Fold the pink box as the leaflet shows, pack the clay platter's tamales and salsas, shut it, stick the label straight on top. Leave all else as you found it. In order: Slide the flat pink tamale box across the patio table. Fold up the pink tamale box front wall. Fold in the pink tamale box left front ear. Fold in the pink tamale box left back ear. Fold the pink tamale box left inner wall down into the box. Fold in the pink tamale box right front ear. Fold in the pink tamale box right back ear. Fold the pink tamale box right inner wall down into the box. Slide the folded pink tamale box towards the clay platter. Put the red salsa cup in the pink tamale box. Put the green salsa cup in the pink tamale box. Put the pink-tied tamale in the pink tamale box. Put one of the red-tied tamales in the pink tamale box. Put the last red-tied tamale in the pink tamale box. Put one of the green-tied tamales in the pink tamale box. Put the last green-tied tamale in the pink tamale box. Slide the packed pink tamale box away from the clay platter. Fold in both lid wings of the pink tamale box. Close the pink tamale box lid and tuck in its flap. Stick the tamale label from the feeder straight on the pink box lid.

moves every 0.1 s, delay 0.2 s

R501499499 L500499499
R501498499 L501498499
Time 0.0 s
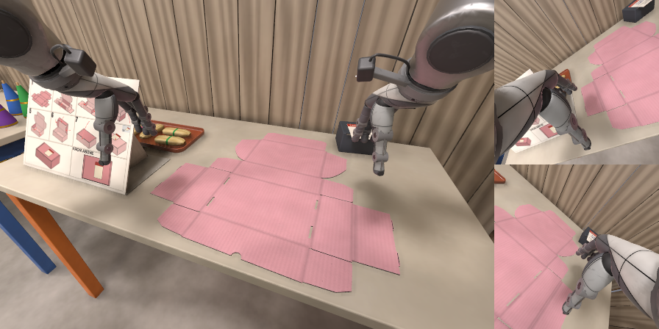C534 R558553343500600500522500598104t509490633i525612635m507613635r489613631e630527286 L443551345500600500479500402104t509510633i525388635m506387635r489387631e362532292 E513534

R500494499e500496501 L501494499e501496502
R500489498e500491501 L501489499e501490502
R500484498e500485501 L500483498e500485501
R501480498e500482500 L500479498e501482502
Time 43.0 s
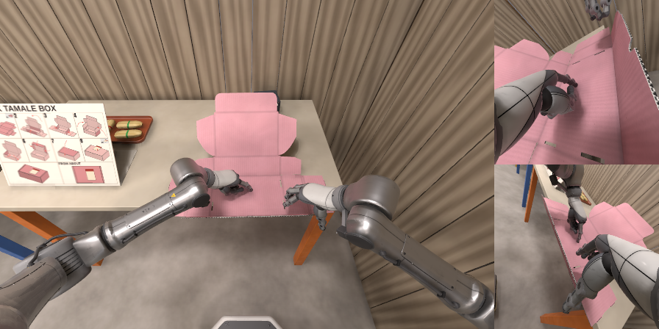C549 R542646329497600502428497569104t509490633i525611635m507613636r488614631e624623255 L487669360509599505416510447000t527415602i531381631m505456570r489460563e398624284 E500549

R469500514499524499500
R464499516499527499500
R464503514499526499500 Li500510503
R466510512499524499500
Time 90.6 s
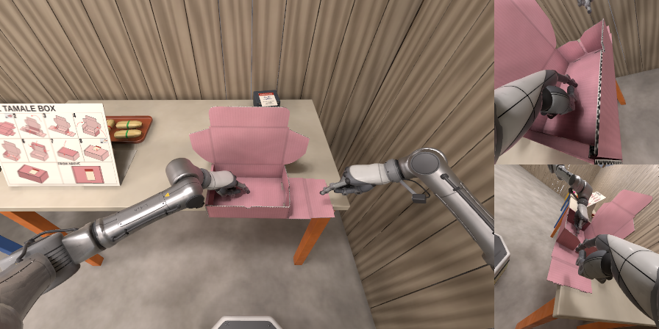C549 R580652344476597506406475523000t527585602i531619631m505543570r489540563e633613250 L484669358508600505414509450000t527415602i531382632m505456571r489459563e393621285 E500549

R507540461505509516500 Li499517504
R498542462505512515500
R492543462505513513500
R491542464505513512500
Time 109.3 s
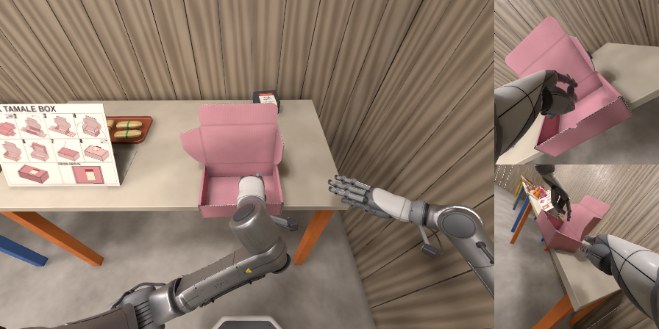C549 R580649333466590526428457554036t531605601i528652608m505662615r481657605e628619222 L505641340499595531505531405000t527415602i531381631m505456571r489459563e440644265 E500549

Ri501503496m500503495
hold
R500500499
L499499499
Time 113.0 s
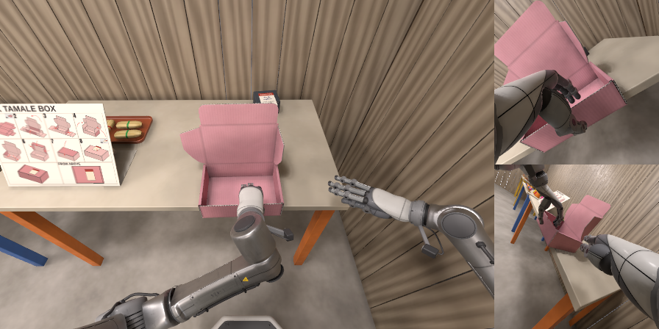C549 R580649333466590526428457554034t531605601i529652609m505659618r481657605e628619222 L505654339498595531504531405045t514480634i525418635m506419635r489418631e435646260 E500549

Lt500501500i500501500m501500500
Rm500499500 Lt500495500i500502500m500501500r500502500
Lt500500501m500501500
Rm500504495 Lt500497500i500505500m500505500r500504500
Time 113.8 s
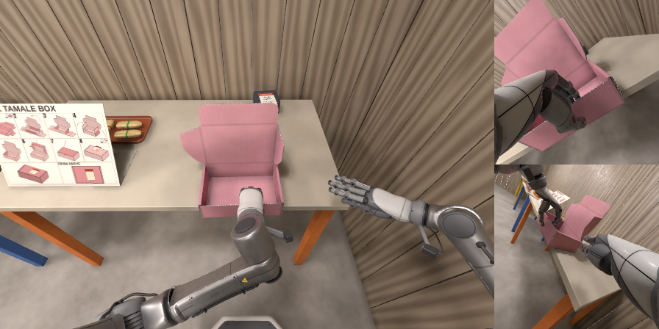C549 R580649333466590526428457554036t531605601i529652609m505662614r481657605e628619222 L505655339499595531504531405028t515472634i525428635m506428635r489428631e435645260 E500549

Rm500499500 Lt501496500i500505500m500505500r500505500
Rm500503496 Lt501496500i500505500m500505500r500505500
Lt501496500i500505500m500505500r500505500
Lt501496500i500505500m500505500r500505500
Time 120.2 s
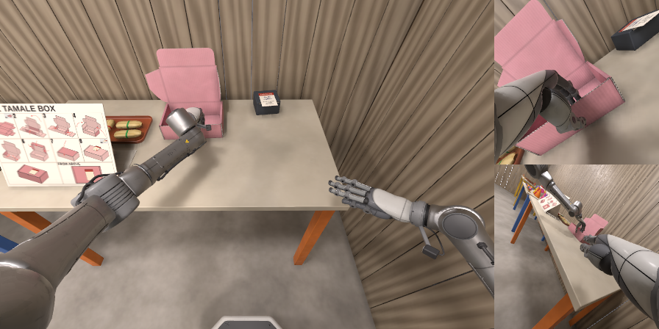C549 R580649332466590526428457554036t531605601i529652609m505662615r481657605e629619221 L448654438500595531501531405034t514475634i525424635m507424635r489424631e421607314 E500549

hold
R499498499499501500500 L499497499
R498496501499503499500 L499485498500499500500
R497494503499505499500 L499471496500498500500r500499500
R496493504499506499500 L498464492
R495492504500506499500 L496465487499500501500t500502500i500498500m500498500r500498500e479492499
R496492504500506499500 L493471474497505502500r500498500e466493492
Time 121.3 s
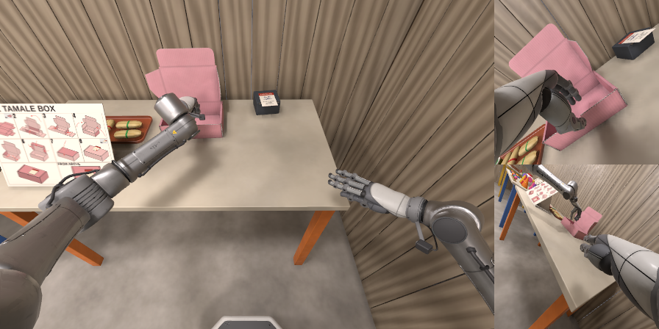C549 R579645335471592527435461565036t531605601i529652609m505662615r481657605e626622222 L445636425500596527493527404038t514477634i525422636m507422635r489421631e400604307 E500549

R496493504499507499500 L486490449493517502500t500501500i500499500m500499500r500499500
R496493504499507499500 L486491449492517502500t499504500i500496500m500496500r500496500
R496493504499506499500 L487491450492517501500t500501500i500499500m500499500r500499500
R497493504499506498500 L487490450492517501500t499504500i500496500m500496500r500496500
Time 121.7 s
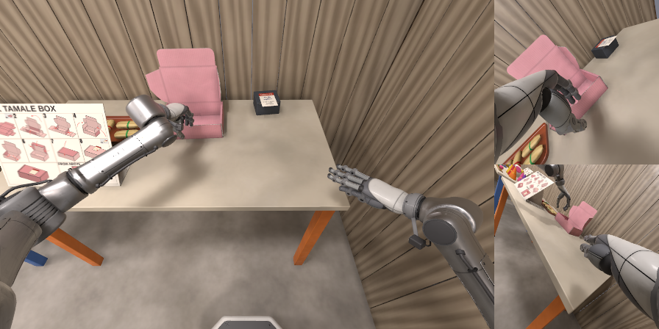C549 R577642338475593528442462572036t531605601i529652609m505662615r481657605e622625223 L440632402501598518467518407046t514480634i525418636m507418635r489418631e381599297 E500549

R497493504499506498500 L486490449493517502500t500501500i500499500m500499500r500499500
R497492504500506499500 L487490449493517502500t499504500i500496500m500496500r500496500
R497493504500506499500 L487490449492517502500t500501500i500499500m500499500r500499500e469464478
R497493505499506499500 L487490449492517502500t499504500i500496500m500496500r500496500
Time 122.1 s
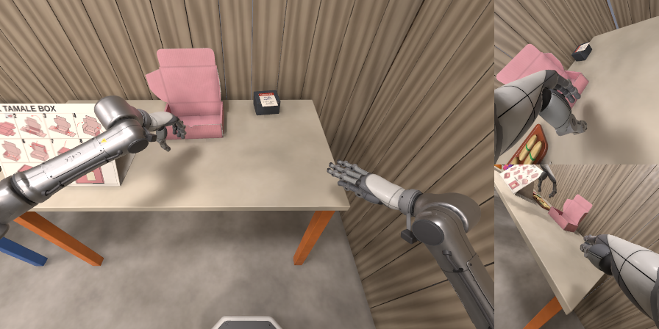C549 R577640340479593529447464577036t531605601i529652609m505662615r481657605e619629226 L435629384502599511448510415051t513483634i525416636m507415635r489415631e366588286 E500549

R497493504499506499500 L488491452493516502500t499506500i500494500m500494500r500493500
R498495502 L492494469495511501500t499508500i500493500m500493500r500492500
L497497488i500495500m500495500
hold
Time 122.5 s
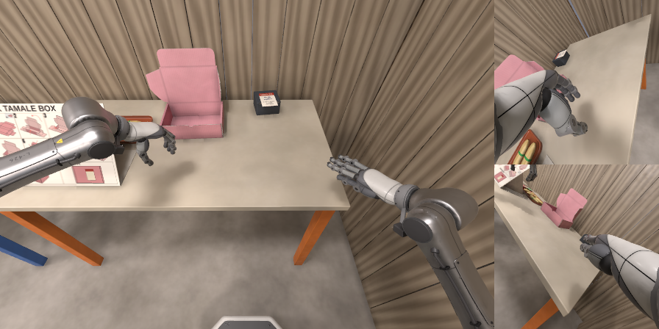C549 R576637342483594529453466581036t531605601i529652609m505662615r481657605e615631229 L431625364499600502430501428062t512488634i525410636m507410635r489409631e357575277 E500549

R501500500
hold
L500499498
hold
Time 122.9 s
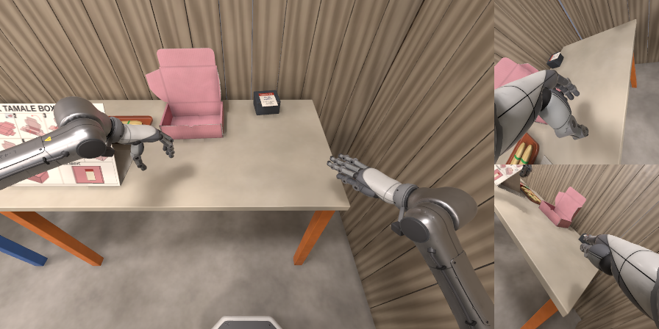C549 R576637342483594529453466582036t530605601i529652609m505662615r481657605e615631229 L430625363500600500429500430069t512492634i525407636m507406635r489406631e357575277 E500549

L501499498
L501499498
hold
hold
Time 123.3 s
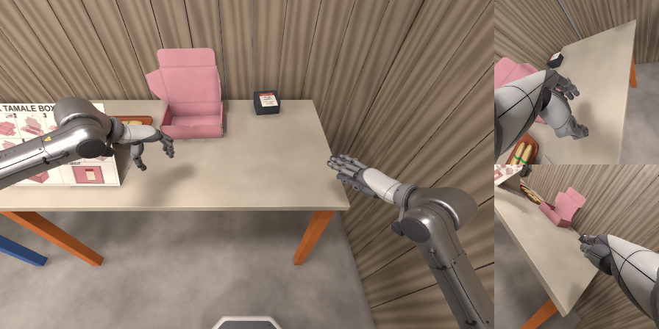C549 R576637342483594530453466581036t530605601i529652609m505662615r481657605e615631229 L431625363500600500429500430069t512492634i525407636m507406635r489406631e357575277 E500549

L500499499
R500498499 L500497499
R500493499e501493502 L500492499e501493501
R500485499e501485502 L500485499e501486501
R500478499e500479502 L500478499e501479502
R501473499e501477503 L500474499e500476502
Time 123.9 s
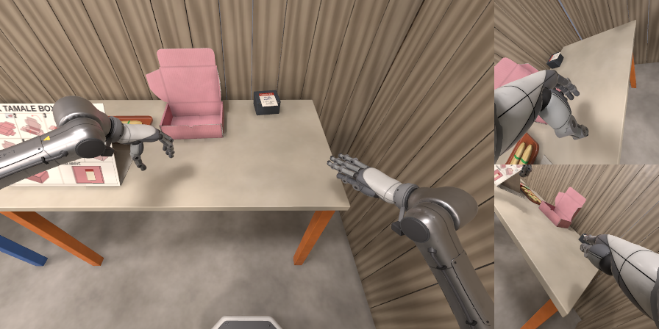C549 R576637342483594530453466582036t530605601i529652609m505662615r481657605e616630229 L431624363500600500429500430069t512492634i525407636m507406635r489406631e357573277 E500549

R501472499e502476504 L500472499e500475502
R500475499e501477503 L500475499e501478502
R500478499e500479502 L501477499e501480501
R500478499e500479502 L501478499e501480501
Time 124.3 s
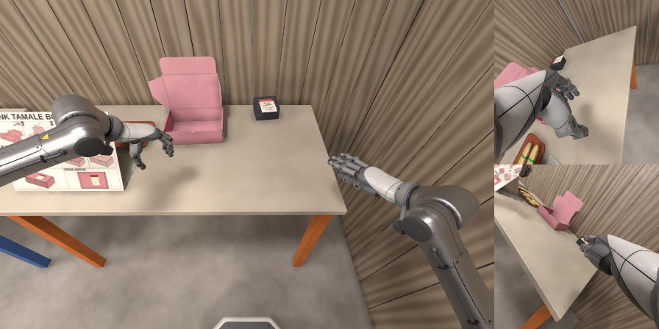C549 R576635342483594530453466581036t531605601i529652609m505662615r481657605e616630229 L430623363500600500429500430069t512492634i525407636m507406635r489406631e356572277 E500549

R500478499e500479502 L500478499e501480501
R500478499e500479502 L500478499e501479501
R500479499e499479501 L500479499e501480501
R501478499e499478501 L500478499e501479501
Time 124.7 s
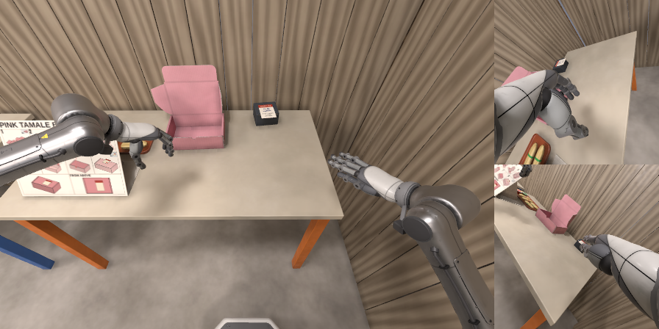C549 R576635342483594530453466581036t530605601i529652609m505662615r481657605e616630229 L431623363500600500429500430069t512492634i525407636m507406635r489406631e356572277 E500549

R501478499e499478501 L500478498e501479501
R500481499e499479500 L500480498e501480501
R500488499e498484499 L501487499e502486501
hold
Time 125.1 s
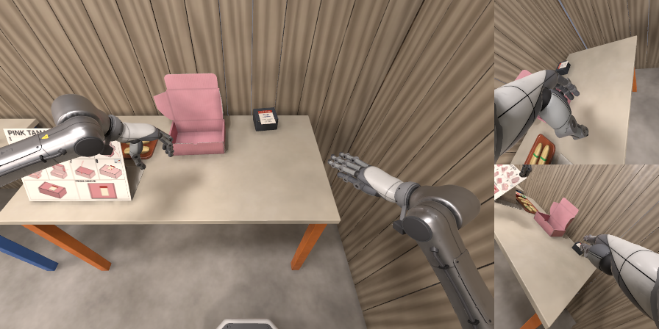C549 R576636342483594530453466581036t530605601i529652609m505662615r481657605e616630229 L430623362500600500429500430069t512492634i525407636m507406635r489406631e356573277 E500549

hold
R500499499 L500499499
hold
hold
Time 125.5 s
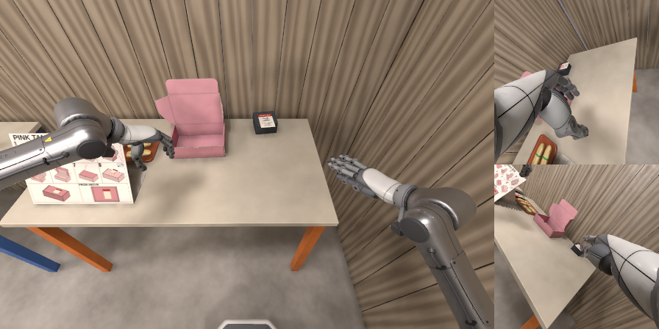C549 R576637342483594530453466581036t530605601i529652609m505662615r481657605e615631229 L431625363500600500429500430069t512492634i525407636m507406635r489406631e357574277 E500549

B500501499
B500505496
B500511490
B500519483
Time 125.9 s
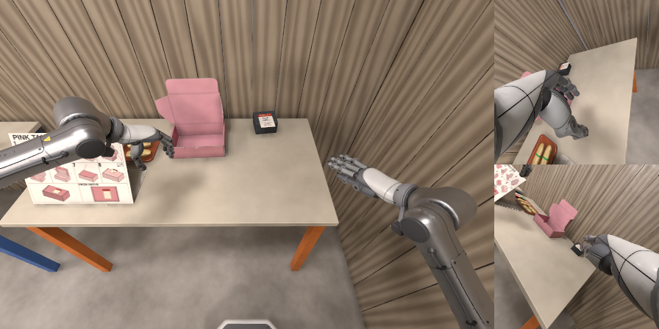C549 R575637342483594530453466581036t530605601i529652609m505662615r481657605e615631228 L430625363500600500429500430069t512492634i525407636m507406635r489406631e356574277 E500549

B499527476
B499535470
B500542464
B501548459
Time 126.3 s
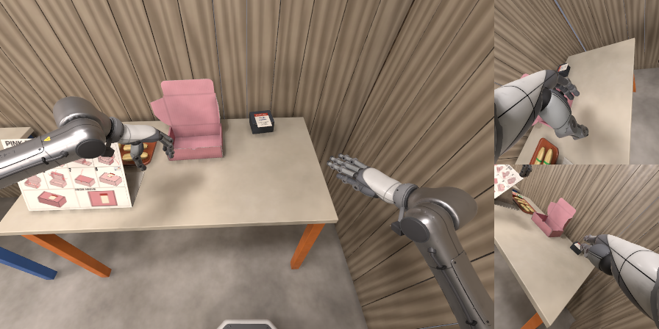C549 R575637342483594529453466581036t530605601i529652609m505662615r481657605e612631227 L430624363500600500429500430069t512492634i525407636m507406635r489406631e354574278 E500549

B501553454
B501558449
B502563444
B502567441
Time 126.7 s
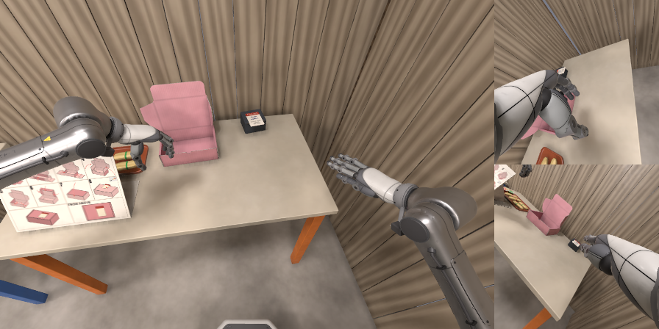C549 R575637342483594530453466581036t530605601i529652609m505662615r481657605e615631229 L430625363500600500429500430069t512492634i525407636m507406635r489406631e356574277 E500549

B502570439
B502573437
B502574435
B502574435
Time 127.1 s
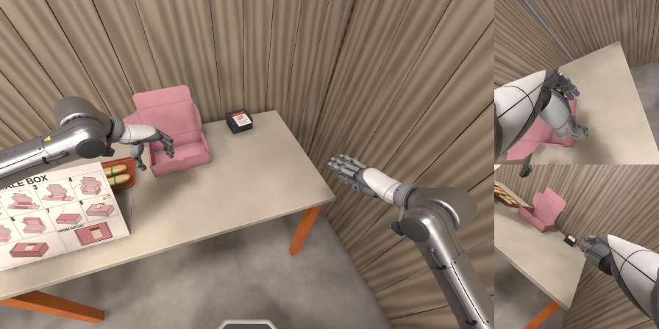C549 R575637342483594530453466581036t530605601i529652609m505662615r481657605e615631229 L430624363500600500429500430069t512492634i525407636m507406635r489406631e356574278 E500549

B502574435
B502574436
B502572437
B502569439
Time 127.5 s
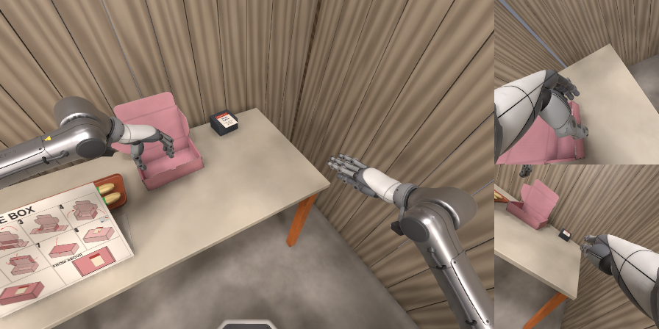C549 R576637342483594530453466581036t531605601i529652609m505662615r481657605e612631227 L431625363500600500429500430069t512492634i525407636m507406635r489406631e354574281 E500549

B502566442
B502562446
B501557450
B501551455
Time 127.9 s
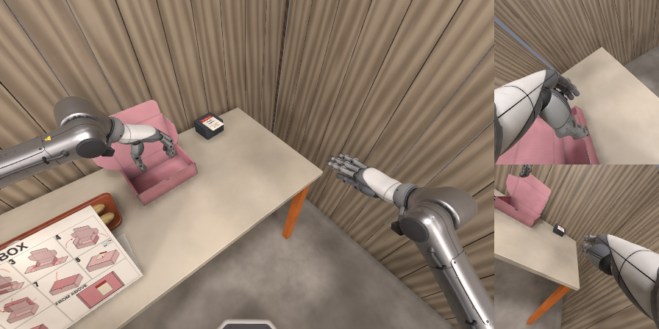C549 R576637342483594530453466581036t530605601i529652609m505662615r481657605e613631227 L431625363500600500429500430069t512492634i525407636m507406635r489406631e355574280 E500549

B500545460
B500539466
B500532472
B500525479
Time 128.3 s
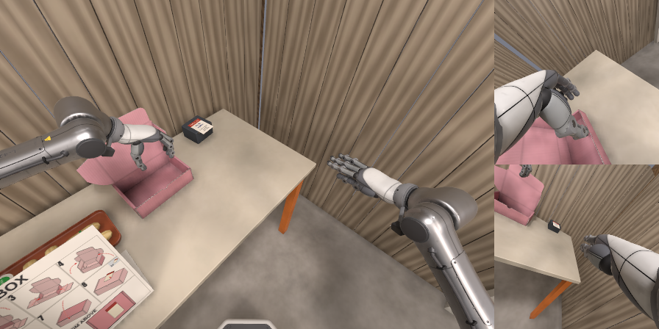C549 R576637342483594530453466581036t530605601i529652609m505662615r481657605e614631227 L431625363500600500429500430069t512492634i525407636m507406635r489406631e356574279 E500549

B500517485
B500509492
hold
hold
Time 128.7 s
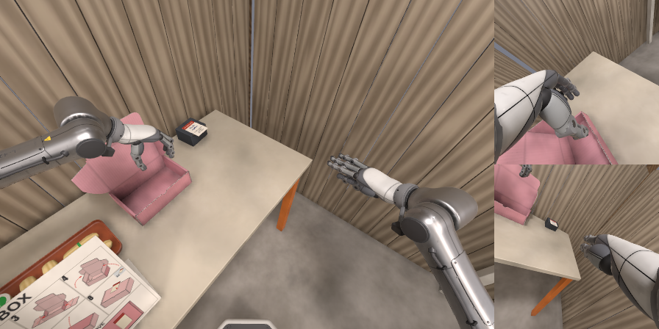C549 R576637342483594530453466581036t530605601i529652609m505662615r481657605e616631228 L431625363500600500429500430069t512492634i525407636m507406635r489406631e358574277 E500549

hold
hold
hold
E502500
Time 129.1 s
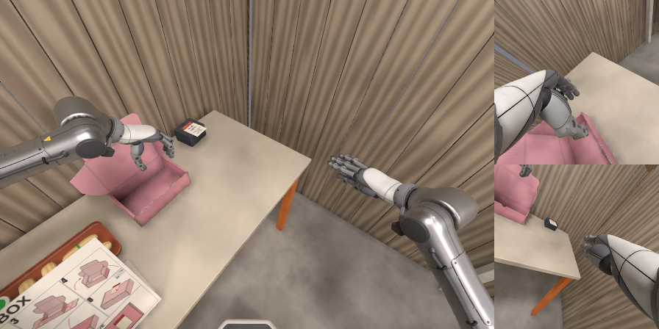C549 R575637342483594530453466581036t530605601i529652609m505662615r481657605e615631229 L430624363500600500429500430069t512492634i525407636m507406635r489406631e356574277 E500549

E518501
E548504
E583507
E609509
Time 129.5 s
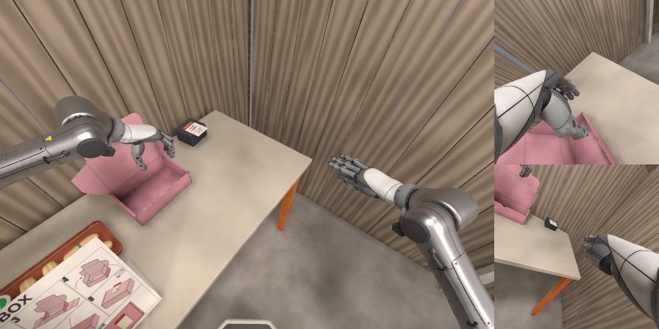C549 R582637337485594531458466584036t530605601i529652609m505662615r481657605e615631222 L439624367500600500425500434069t512492634i525407636m507406635r489406631e360574286 E504549

E619509
E608508
E580506
hold
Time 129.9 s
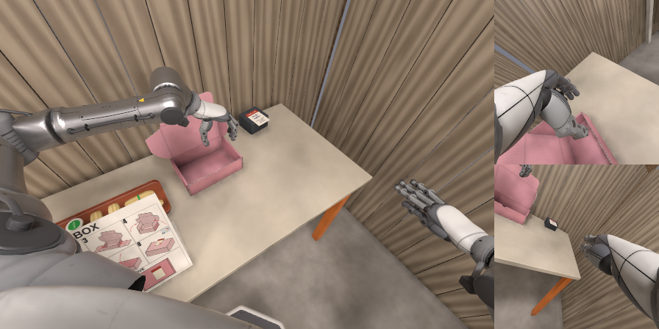C551 R617636298498594534494466594036t530605601i529652609m505662615r481657605e602631178 L496624381500600500405500469069t512492634i525407636m507406635r489406631e392574337 E527551

hold
hold
hold
hold
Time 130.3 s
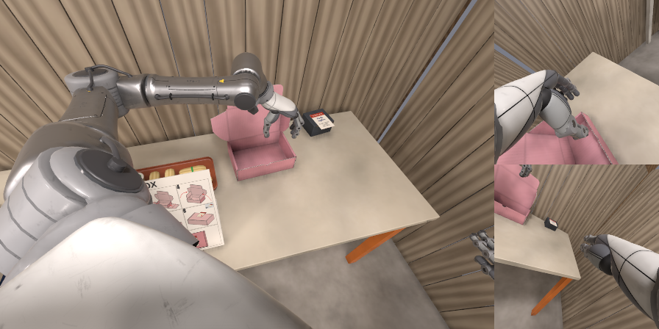C552 R628636272505594534514466593036t530605601i529652609m505662615r481657605e589630159 L528624378500600500401500489069t512492634i525407636m507406635r489406631e417573358 E539552

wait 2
L479505499500501500500
L458512498500502500500
L446515498500503500500
L445515498
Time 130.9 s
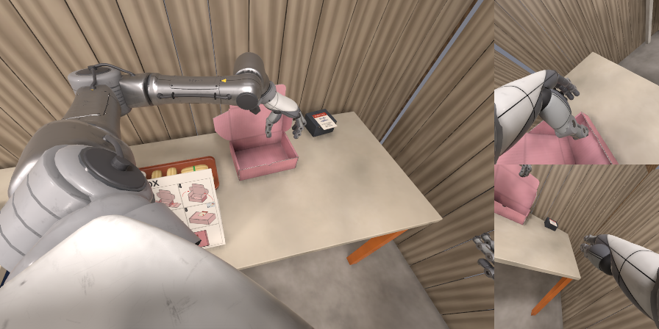C552 R628636271505594534515466593036t530605601i529652609m505662615r481657605e588630158 L523625378500600500400500491069t512492634i525406636m507406635r489405631e410570355 E539552

L447515499500502500500
L449516499500503500500
L449515499
L448515499499502501500
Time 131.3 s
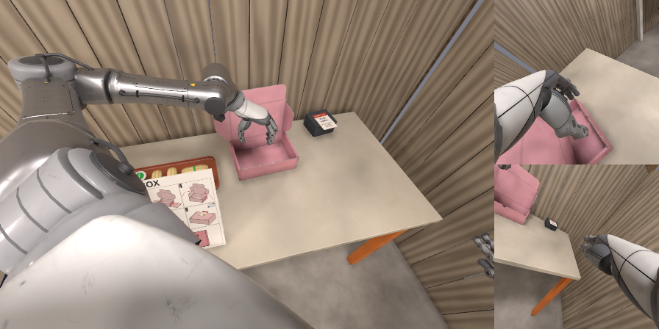C552 R629636272505594534515466593036t530605601i529652609m505662615r481657605e589630158 L499633378501600501400501495070t512492634i525406636m507406635r489405631e396558346 E539552

L447515499499503501500
L448514499500503501500
L448514498500503501500
L448515498
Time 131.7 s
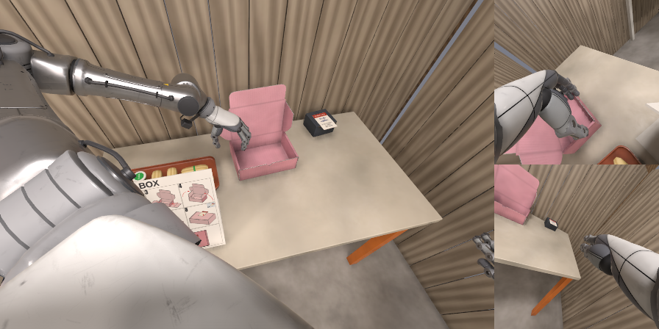C552 R629636272505594534515466593036t530605601i529652609m505662615r481657605e589630158 L480638378501600500400501498070t512492634i525406636m507406635r489405631e389544339 E539552

L448515498499503501500
L448516497499503501500
L449516496499503500500
L449517495499503501500
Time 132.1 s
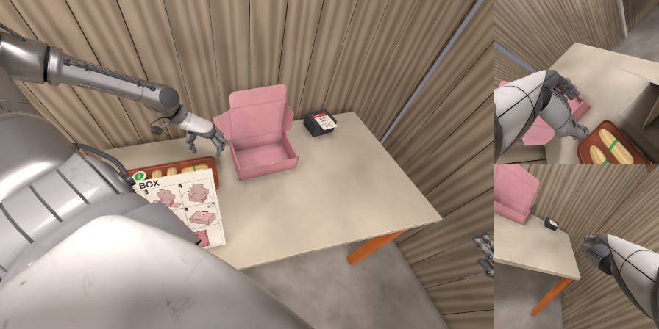C552 R629636272505594534515466593036t530605601i529652609m505662615r481657605e589630158 L459645377500600500400500502070t512492634i525406636m507406635r489405631e386536335 E539552

L449517493500503501500
L449518491500503501500
L450518490500503500500
L451519489499503500500e485518485
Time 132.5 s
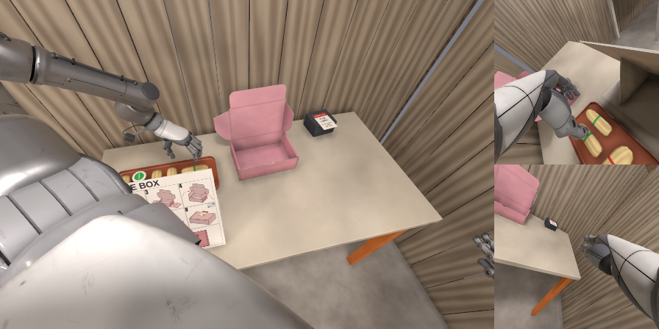C552 R629636272505594534515466593036t530605601i529652609m505662615r481657605e589630158 L438652375500600500400500506070t512492634i525406636m507406635r489405631e384536332 E539552

L452520487499503501500e480526479
L451521486e477531473
L452521486500502501500e476536468
L452521485500503501500e480535468
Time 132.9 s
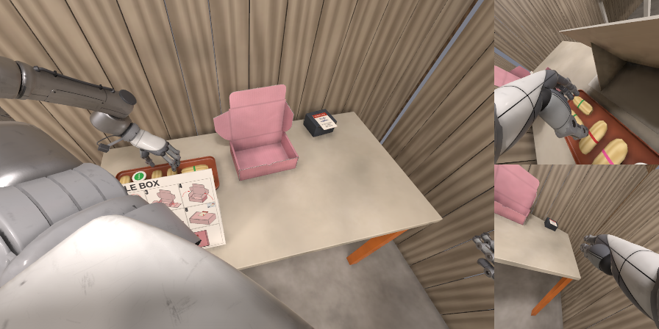C552 R629636272505594534515466593036t530605601i529652609m505662615r481657605e589630158 L417661371501600499400501510070t512492634i525406636m507406635r489405631e376545323 E539552

L452522485500503501500e487532475
L453521487500502501500e493527483
L454522487500502501500e496527486
L457521487500503501500e499525491
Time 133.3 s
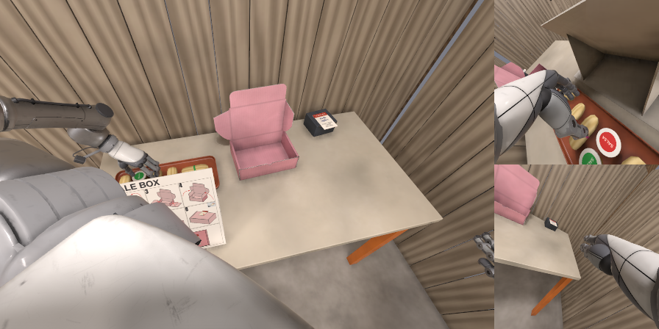C552 R629636272505594534515466593036t530605601i529652609m505662615r481657605e590630159 L397670366501600499401501513070t512492634i525406636m507406635r489405631e370559312 E539552

L472512491
L490504496
L500499499
hold
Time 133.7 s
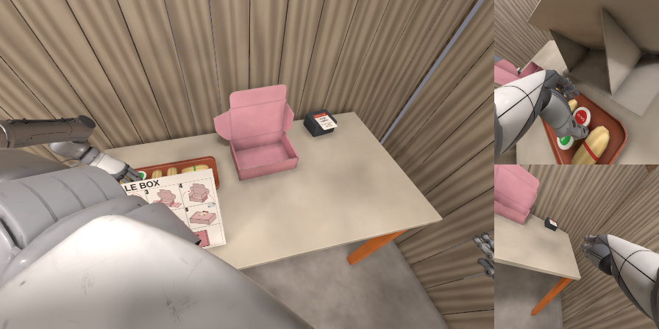C552 R629636272505594534515466593036t530605601i529652609m505662615r481657605e590630159 L383677361501600499401501516070t512492634i525406636m507406635r489405631e370566309 E539552

hold
hold
L501499500
L502499501
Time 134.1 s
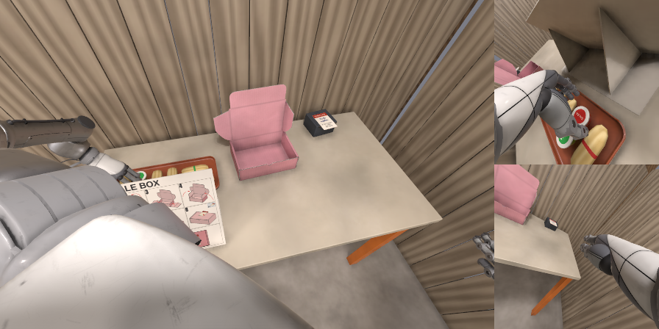C552 R629636272505594534515466593036t530605601i529652609m505662615r481657605e589630159 L383677361500600499401500516070t512492634i525406636m507406635r489405631e370566310 E539552

hold
hold
hold
L507511508
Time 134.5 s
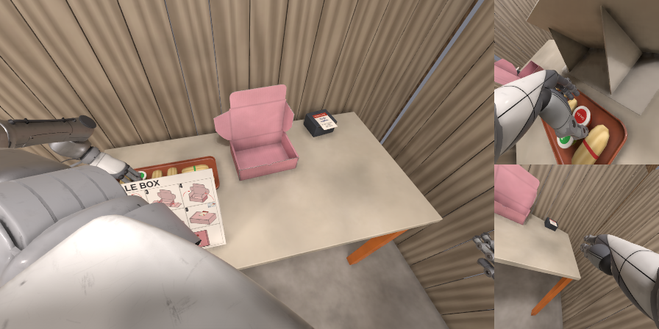C552 R629636272505594534515466593036t531605601i529652609m505662615r481657605e589630159 L383677362500600499401500516070t512492634i525406636m507406635r489405631e370566310 E539552

L513524516
L512530515
L507527508
L503522502
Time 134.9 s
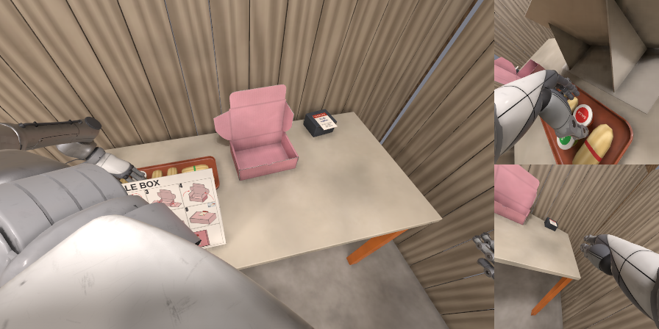C552 R629636272505594534515466593036t530605601i529652609m505662615r481657605e589630159 L387683366500600499401500516070t512492634i525406636m507406635r489405631e374576313 E539552

L501516499
L500508498
hold
hold
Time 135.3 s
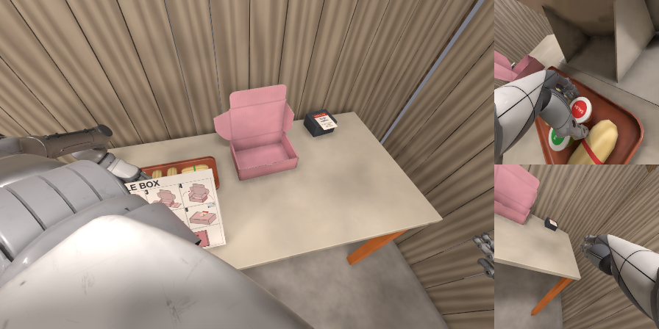C552 R629636272505594534515466593036t530605601i529652609m505662615r481657605e589630159 L387692367500600499401500516069t512492634i525406636m507406635r489406631e377584314 E539552

Lt500498500i500501500m500502500r500502500
Lt501495500i500505500m500505500r500506500
Lt501492500i500508500m500508500r500509500
Lt502490500i500510500m500510500r500510500
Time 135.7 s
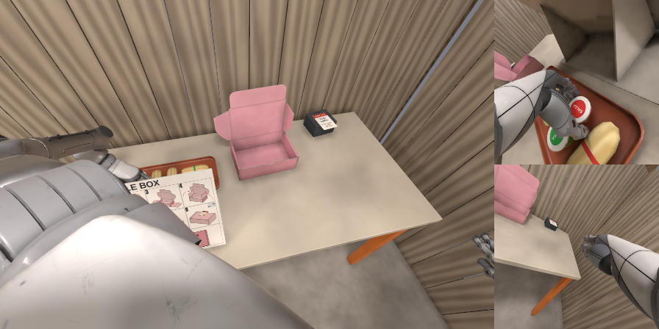C552 R629636272505594534515466593036t530605601i529652609m505662615r481657605e589630159 L387692367500600499401500516068t512491634i525407636m507407635r489408631e377584314 E539552

Lt502489500i500511500m500511500r500510500
Lt502490500i500505500m500505500r500505500
Lt500498500i500501500m500499500r500503500
Lt500493499i499503499m500500499
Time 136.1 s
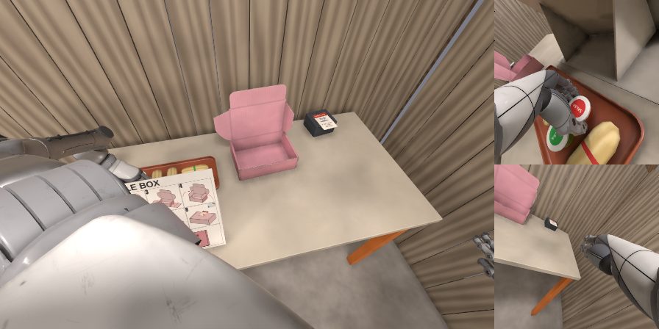C552 R629636272505594534515466593036t530605601i529652609m505662615r481657605e589630159 L388693367500600499401500516049t513483635i525417636m507418636r489421631e377584314 E539552

Lt501488498i499507499m500503499
Lt501487498i499508499m500504499
L500498499t501485498i499511499m500507499r500501500
L500493499t501486498r500503500
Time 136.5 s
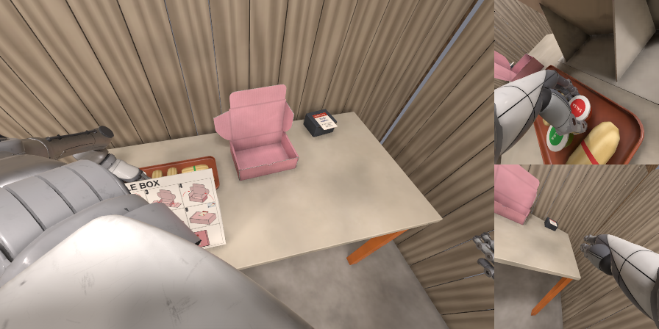C552 R629636272505594534515466593036t531605601i529652609m505662615r481657605e589630159 L387693367500600499401500516049t513481634i525416636m507417635r489421631e377584314 E539552

L500487499t501486498e496487502
L500479499t501486498
L500473499t500486498
L500469498t500486498
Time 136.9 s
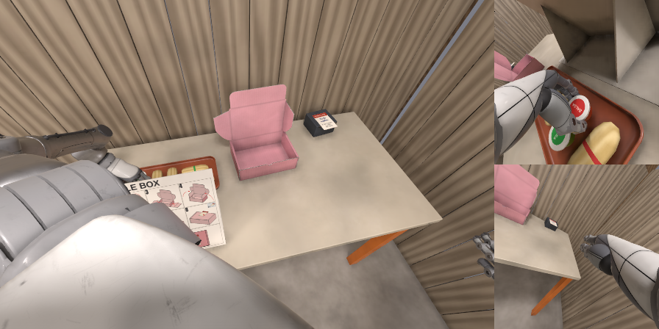C552 R629636272505594534515466593036t530605601i529652609m505662615r481657605e589630159 L388690367500600499401500516047t513481634i525417636m507418635r489424631e375579314 E539552

L501469499t500485498
L501479499t500485498m500505499
Lt500485498
Lt500485498
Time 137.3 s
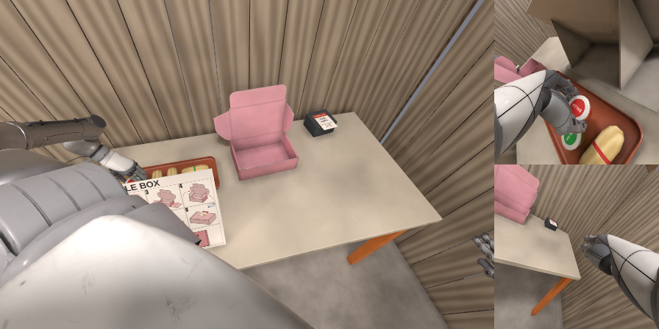C552 R629636272505594534515466593036t530605601i529652609m505662615r481657605e589630159 L388678368499600500401499516047t513481634i525418636m507418635r489424631e372568313 E539552

Lt500485498
Lt500485498
L500498498t500485497
L510497502500499500500t500485497
